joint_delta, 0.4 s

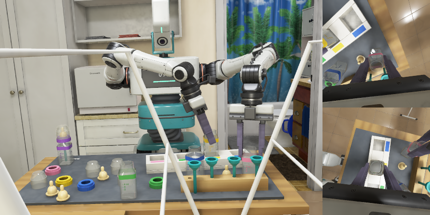R joints 113 -8 -116 67 -44 58 -35, 462 167 968, -3 34 -94, 100 10 0, 49. L joints 111 36 -121 70 112 -72 8, 598 278 943, 11 -4 -99, 34 94 0, 49. Torso joints 343. Base. Camera 1524 50 1285, -98 -5 -18, -4 100 -5

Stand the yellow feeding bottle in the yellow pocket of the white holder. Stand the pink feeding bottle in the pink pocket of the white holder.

R487498492503492486501514 L500500500500500500500497
